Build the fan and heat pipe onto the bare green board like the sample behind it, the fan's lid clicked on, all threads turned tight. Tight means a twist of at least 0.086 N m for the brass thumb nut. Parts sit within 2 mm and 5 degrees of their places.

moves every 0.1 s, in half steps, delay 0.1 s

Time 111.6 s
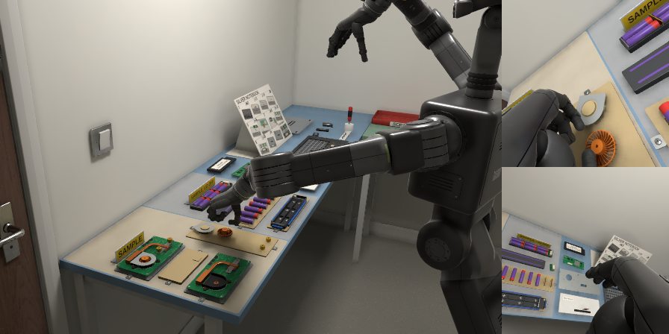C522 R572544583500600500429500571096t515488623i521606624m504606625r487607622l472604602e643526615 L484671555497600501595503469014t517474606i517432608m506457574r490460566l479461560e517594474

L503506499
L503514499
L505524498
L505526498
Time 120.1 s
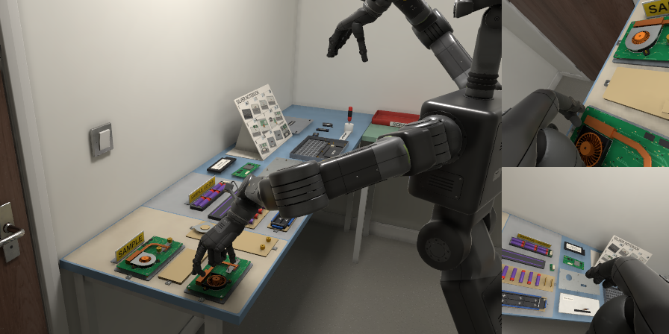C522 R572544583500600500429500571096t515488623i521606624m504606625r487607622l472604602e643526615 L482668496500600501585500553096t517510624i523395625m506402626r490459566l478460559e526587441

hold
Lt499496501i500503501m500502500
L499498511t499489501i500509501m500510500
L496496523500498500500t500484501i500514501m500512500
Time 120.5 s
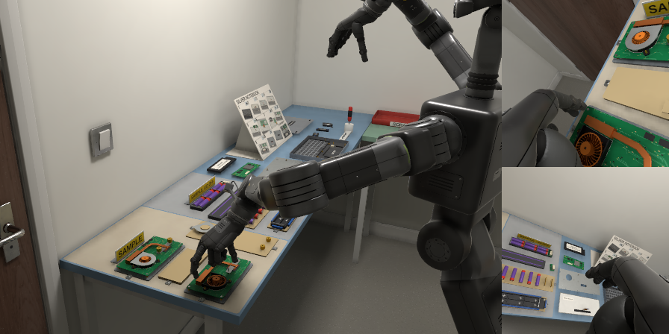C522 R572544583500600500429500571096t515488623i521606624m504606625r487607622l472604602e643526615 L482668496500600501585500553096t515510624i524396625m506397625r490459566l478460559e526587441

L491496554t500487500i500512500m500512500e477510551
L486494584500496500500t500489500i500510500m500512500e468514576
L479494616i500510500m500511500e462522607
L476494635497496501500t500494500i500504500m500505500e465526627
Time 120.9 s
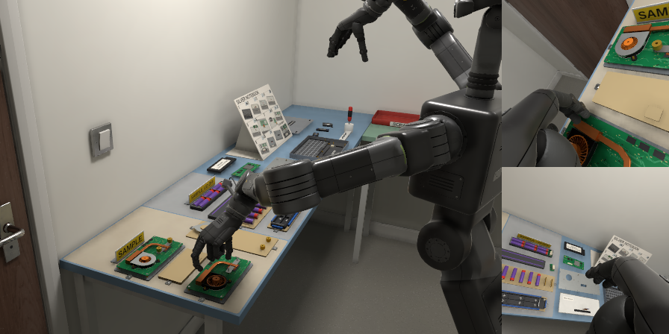C522 R572544583500600500429500571096t515488623i521606624m504606625r487607622l472604602e643527615 L479668507500600501584500555066t515493624i524412626m506412625r490459566l478460559e520590454

L473492645499496502500i500504500m500503500
L473494649499496502500t500496500i500499500
L475494646499496502500t500501500
L475494646499496502500t500499500i500501500m500501500
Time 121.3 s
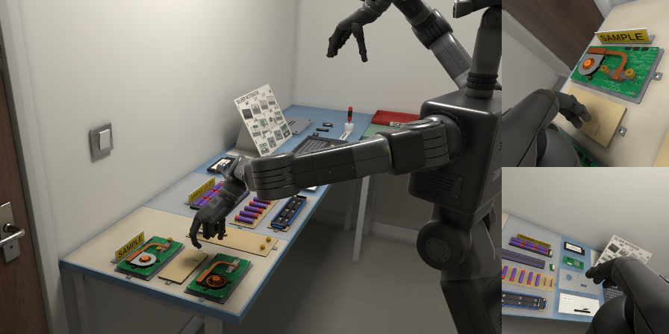C522 R571544583500600500429500571096t515488623i521606624m504606625r487607622l472604602e643526615 L473667534500600500582500557057t515488624i524416626m506417625r490459566l478460559e517595480

L476496635501494503500t500501500i500502500e521514649
L479502621501496503500e532512641
L484508592e536510613
L489510562499498502500
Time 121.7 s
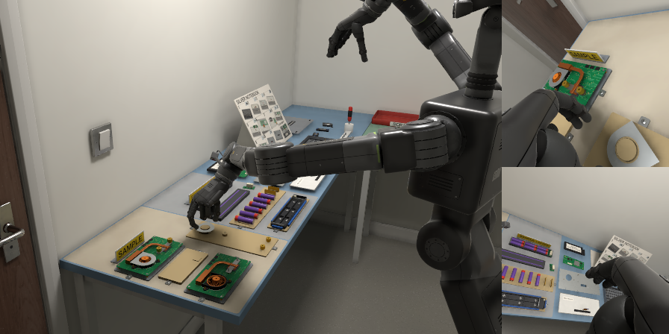C522 R572544583500600500429500571096t515488623i521606624m504606625r487607622l472604602e643526615 L468668561500600499581501559056t515489624i524417626m506418625r490459566l478460559e521597507

L493506530
L499502511
hold
hold
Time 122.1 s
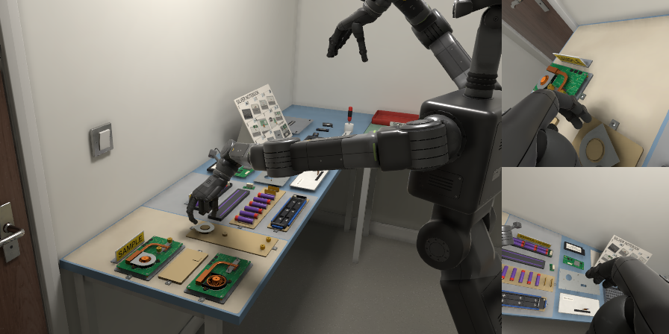C522 R572544583500600500429500571096t515488623i521606624m504606625r487607622l472604602e643526615 L467669565499600499580501560056t515489624i524417626m506418625r490459566l478460559e524598514

hold
L503504499
L503512499501500503500
L501520498
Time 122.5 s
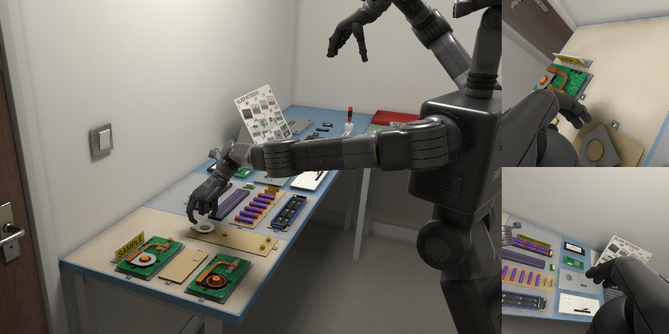C522 R572544583500600500429500571096t515488623i521606624m504606625r487607622l472604602e643526615 L467670565499600499580502560056t515489624i524417626m506418625r490459566l478460559e525599514

L501524498
L501520498
L504516500
hold
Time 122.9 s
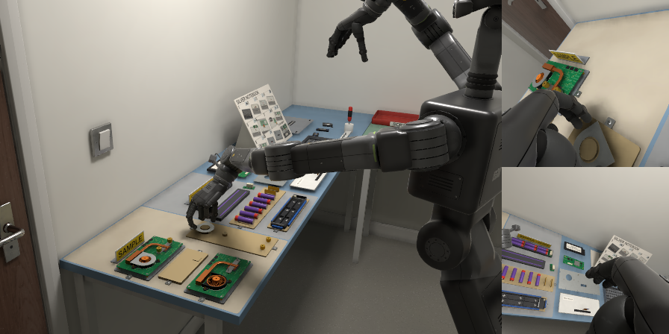C522 R572544583500600500429500571096t515488623i521606624m504606625r487607622l472604602e643526615 L467674565498600499580502560056t515489624i524417626m506418625r490459566l478460559e526601515

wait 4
L501496498
hold
hold
hold
L504496497t500497500i500502500m500503500
Lt500492500i500508500m500509500
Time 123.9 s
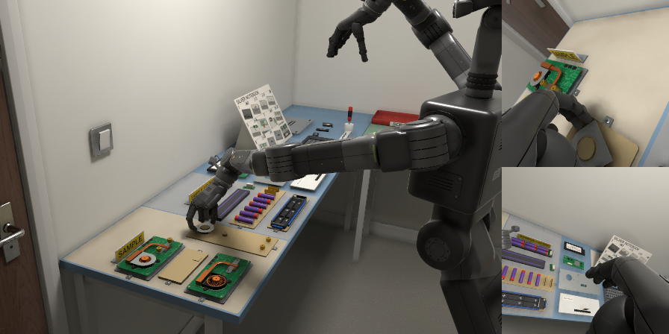C522 R572544583500600500429500571096t515488623i521606624m504606625r487607622l472604602e643526615 L467675564498600499580502560056t515489624i524417626m506418625r490459566l478460559e526602515

Lt500498500i500501500m500501500
Lt500494499i500502499m500502499r500500499l500500499
L504498500t500491499i499503499m500504499r500500497l500500497
L502490501t500490499l501500497
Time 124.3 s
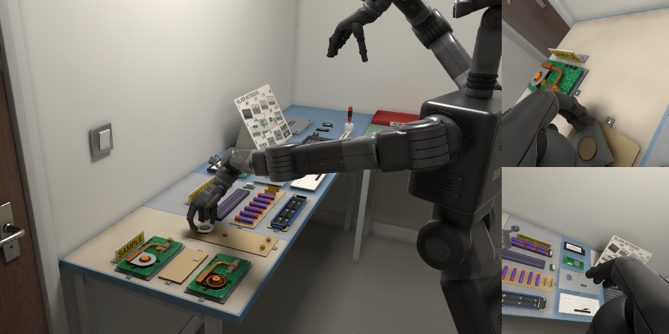C522 R572544583500600500429500571096t515488623i521606624m504606625r487607622l472604602e643526615 L467675564498600499580502560048t515484624i524421625m506421625r490459565l478460559e526602514

L503480499i500504500r500500497
L503468490500496500500r500500497l501499498
L507462474500492500500l500499498
L514466441500484500500r500500497l500500498
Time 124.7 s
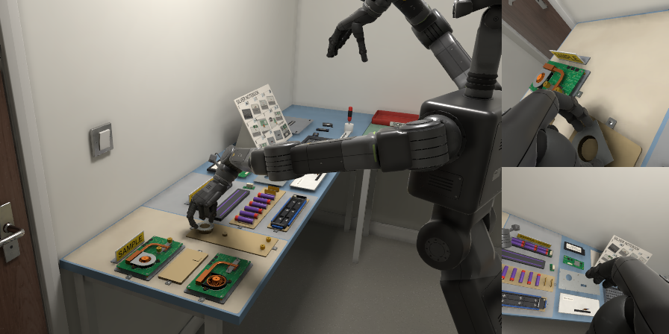C522 R572544583500600500429500571096t515488623i521606624m504606625r487607622l472604602e643526615 L467671563498600499579502561042t515481624i524425625m506422625r491460562l479460555e524599511

L518476409500480500500r500500497l500500498
L521488384500476500500l500499498e467486393
L523496376500476500500r499499497l500499498e475484388
L524498374500474500500l500499498
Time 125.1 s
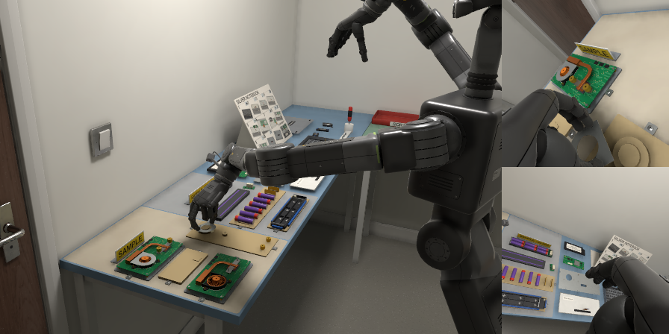C522 R572544583500600500429500571096t515488623i521606624m504606625r487607622l472604602e643526615 L470668547498600499571502571042t515481624i524426625m506421626r491460558l479459553e518597492

L525498375501474498500
L525496375501474498500
L525498375499476497500r500498499
L524498374498476499500
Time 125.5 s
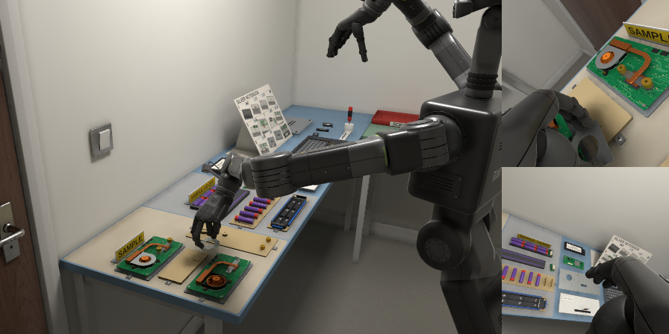C522 R572544583500600500429500571096t515488623i521606624m504606625r487607622l472604602e643526615 L474668523498600500558501582042t515481624i524426625m506421626r490459557l478459551e517595472

L523498376498476499500
L523500383500478500500e518476409
L521504395500480500500
L516510425500486500500
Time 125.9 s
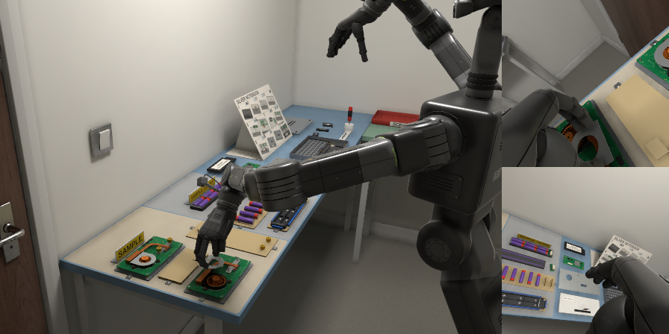C522 R572544583500600500429500571096t515488623i521606624m504606625r487607622l472604602e643526615 L479668500498600499545501589042t515481624i524426625m506421626r490457556l478458551e520591455

L510512453500490500500
L506508481
L503502495498498499500
hold
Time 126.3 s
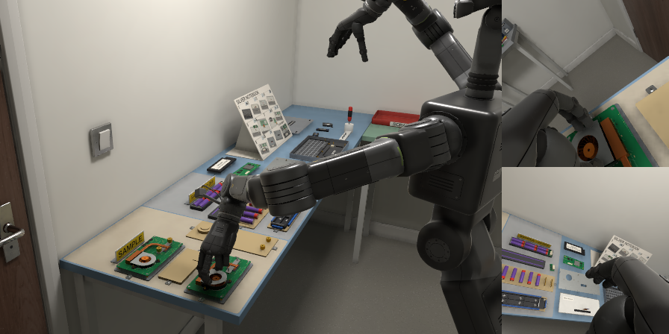C522 R572544583500600500429500571096t515488623i521606624m504606625r487607622l472604602e643526615 L480670491498600499540501592042t515481624i524426625m506421626r490457556l478458551e522591451

hold
hold
hold
hold
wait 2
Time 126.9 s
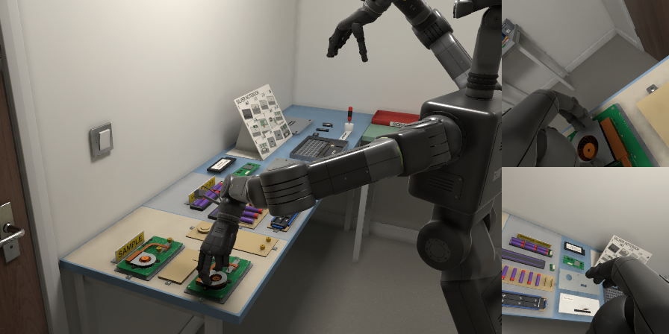C522 R572544583500600500429500571096t515488623i521606624m504606625r487607622l472604602e643526615 L480670491499600499540502592042t515481624i524426625m506421626r490457556l478458551e522591451

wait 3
L506500501503498506500
L510502503508496511500
L509506500506496510500
L504506500
L503504499
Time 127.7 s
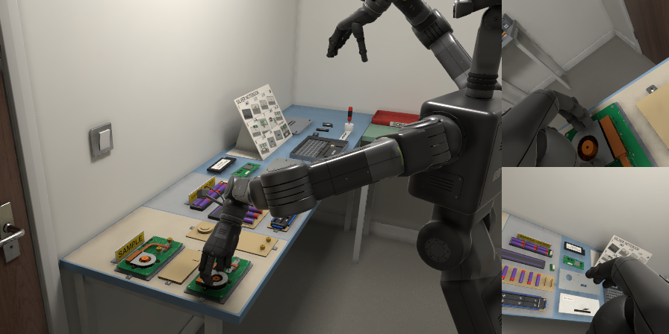C522 R572544583500600500429500571096t515488623i521606624m504606625r487607622l472604602e643526615 L481671492494600502538501593042t515481624i524426625m506422625r490457556l478458551e522592450

hold
hold
L503500499503502499500
L503498499
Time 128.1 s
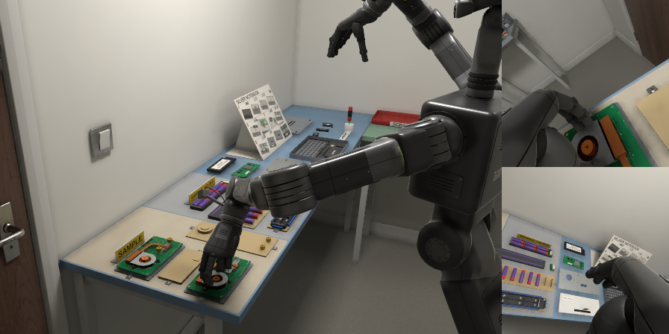C522 R572544583500600500429500571096t515488623i521606624m504606625r487607622l472604602e643526615 L481671492493600502538501593042t515481624i524426625m506422625r490457556l478458551e522592450

L501500498
L503504499501500498500
hold
hold
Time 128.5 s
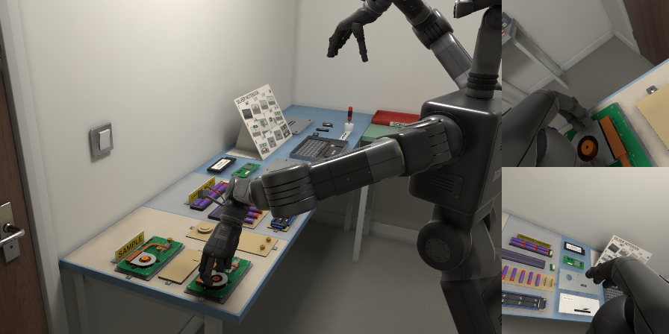C522 R572544583500600500429500571096t515488623i521606624m504606625r487607622l472604602e643526615 L481671492494600502538500592042t515481624i524426625m506422625r490457556l478458551e522591449

hold
L502498501
L502492501
hold
L503492499
hold
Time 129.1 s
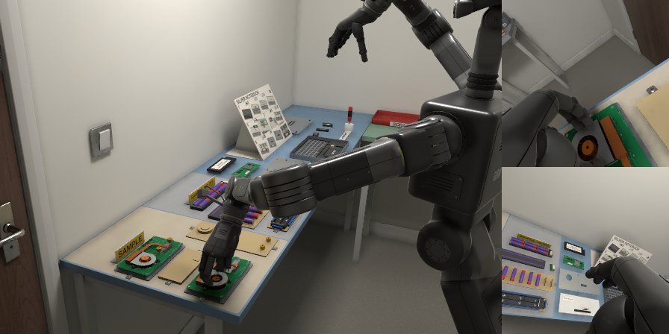C522 R571544583500600500429500571096t515488623i521606624m504606625r487607622l472604602e643526615 L481671492494600503538500592042t515480624i524426625m506421625r490457556l478458551e523591449

hold
L504496502
hold
hold
hold
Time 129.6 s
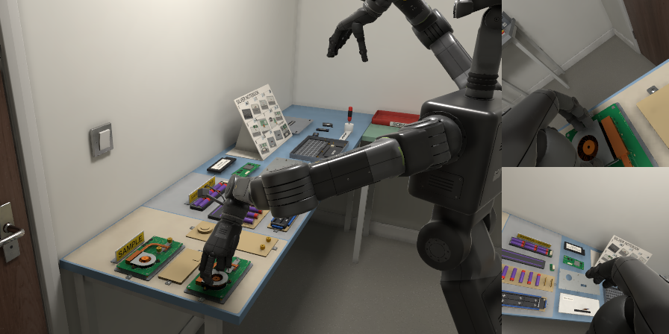C522 R572544583500600500429500571096t515488623i521606624m504606625r487607622l472604602e643526615 L481671492494600503538500592042t515480624i524426625m506421625r490457556l478458551e523591449

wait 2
L502500501
L502504501497500501500
L500506500
L502506501
hold
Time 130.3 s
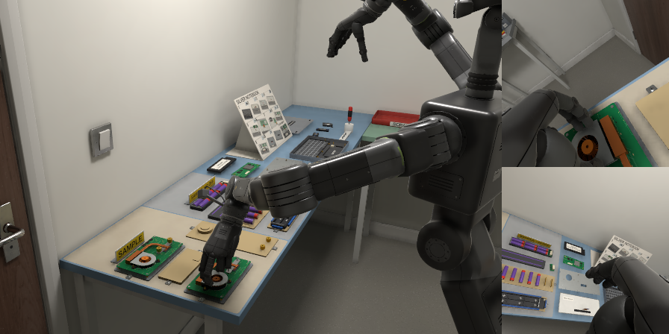C522 R572544583500600500429500571096t515488623i521606624m504606625r487607622l472604602e643526615 L481671492494600502538501592042t515480624i524426625m506421625r490457556l478458551e522592450

hold
hold
L501498498505498496500
L500496496507498492500
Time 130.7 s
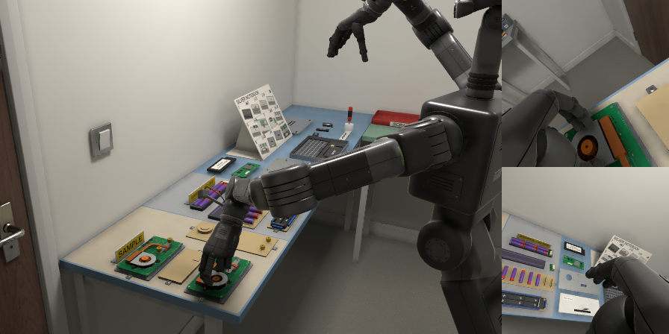C522 R572544583500600500429500571096t515488623i521606624m504606625r487607622l472604602e643526615 L481671492494600502538501592042t515480624i524426625m506421625r490457556l478458551e522592450

L500500496
L502504496
L503504499503500499500
hold
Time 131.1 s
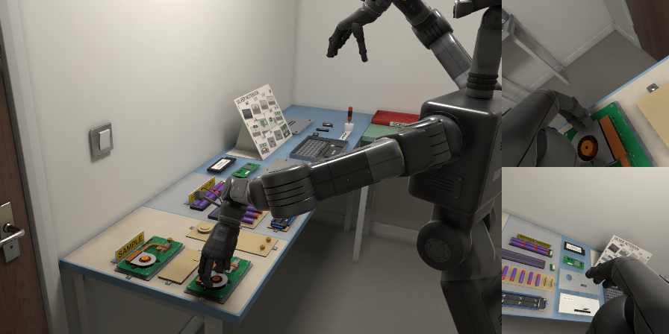C522 R572544583500600500429500571096t515488623i521606624m504606625r487607622l472604602e643526615 L481672491497600504537497593042t515481624i524426625m506421625r490457556l478458551e523591449

hold
hold
L502494501
L502488501
L502488501
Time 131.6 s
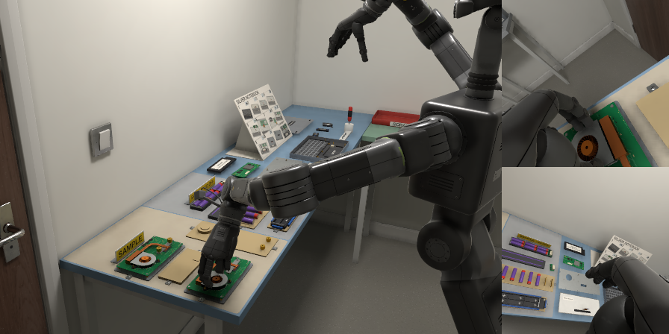C522 R572544583500600500429500571096t515488623i521606624m504606625r487607622l472604602e643526615 L481672491497600505537497593042t515480624i524426625m506421625r490457556l478458551e523591448

hold
hold
hold
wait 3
L504498502495500504500
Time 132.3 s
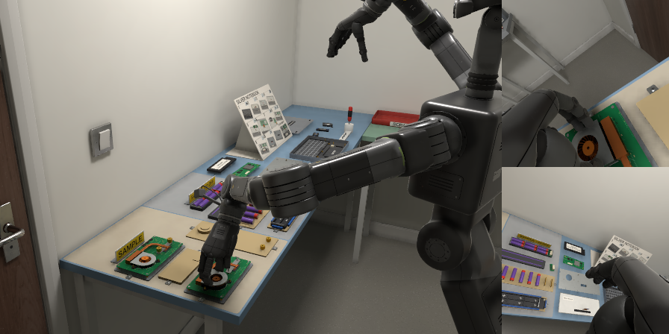C522 R572544583500600500429500571096t515488623i521606624m504606625r487607622l472604602e643526615 L481671491497600505537496593042t515480624i524426625m506421625r490457556l478458551e523591448

L505500503492502507500
L507504504
L504506502495502502500
L503504499497500501500
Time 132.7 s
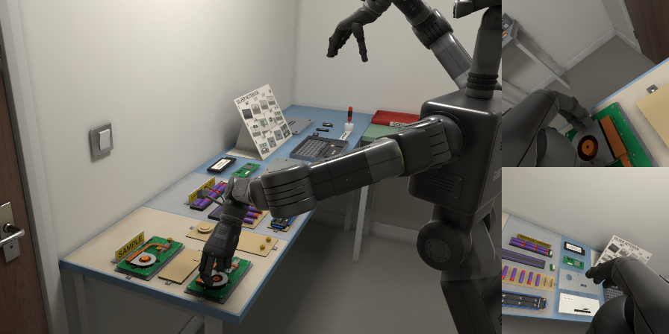C522 R572544583500600500429500571096t515488623i521606624m504606625r487607622l472604602e643526615 L481671492495600500538502592042t515480624i524426625m506421625r490457556l478458551e522592450

hold
L503502499
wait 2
L501498498503500499500
L501496498505500498500
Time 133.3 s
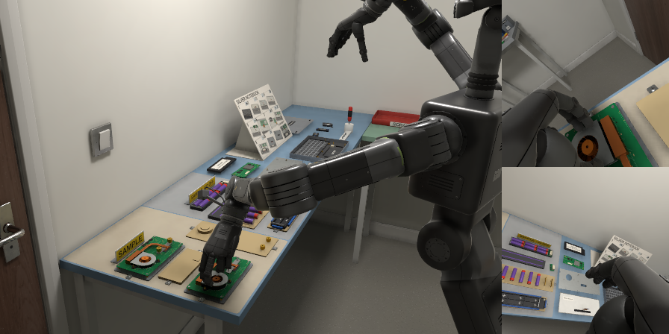C522 R572544583500600500429500571096t515488623i521606624m504606625r487607622l472604602e643526615 L481672492494600500538502592042t515481624i524426625m506422625r490457556l478458551e522592450

L501498498
L502502501
hold
hold
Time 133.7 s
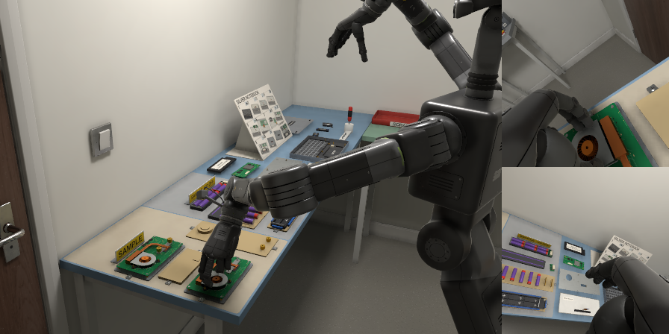C522 R571544583500600500429500571096t515488623i521606624m504606625r487607622l472604602e643526615 L481672492495600502538500592042t515480624i524426625m506421625r490457556l478458551e522592449

hold
hold
hold
L503506499
L503512499
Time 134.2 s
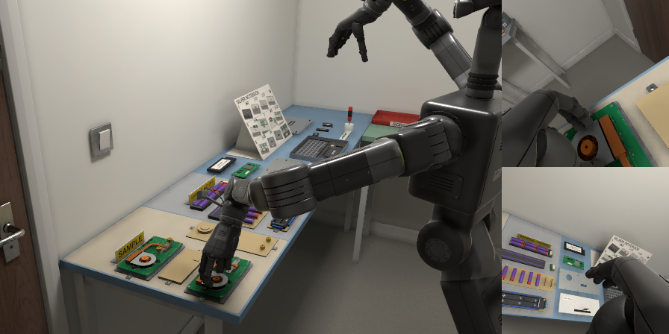C522 R572544583500600500429500571096t515488623i521606624m504606625r487607622l472604602e643526615 L481672492495600502538500592042t515480624i524426625m506421625r490457556l478458551e522592450

L503520499
L503526499
L503530499t501496499i500498500
L502532501
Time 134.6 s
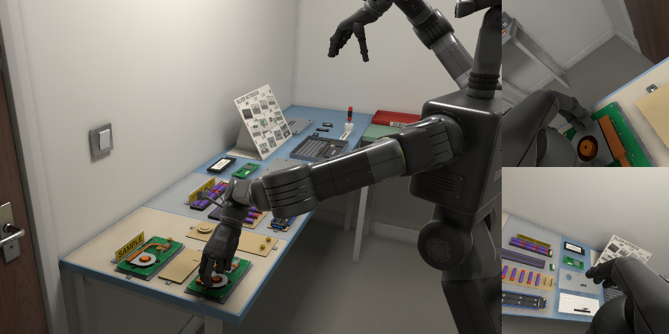C522 R573544583499600500429500571096t515488623i521606624m504606625r487607622l472604602e643526615 L481673491493600502538501593042t515481624i524426624m506422625r490457556l478458551e522592450

L504526502t501496500r500500501l500500501
L504516502
L503506499
L503496499
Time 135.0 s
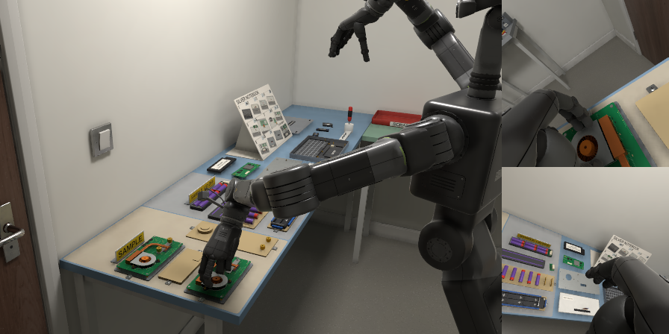C522 R572544583500600500429500571096t515488623i521606624m504606625r487607622l472604602e643526615 L481673492494600502538501592042t515481624i524426624m506421625r490457557l478458552e522592450

L503492499m500504500r500501501l501501501
L504490502t500495499i500499500
Lm500504499r500500499l501500500
Ll500499499
